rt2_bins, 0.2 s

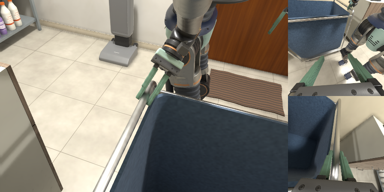R -64 -477 837, -28 -71 -65, -91 -1 41, 22. L 325 40 855, -36 -69 -63, -93 33 17, 80. Camera 69 -919 1276, -21 70 -68, 94 33 5

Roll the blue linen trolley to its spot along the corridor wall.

0 144 124 128 128 128 128 251 128 128 128 128 128 128 0
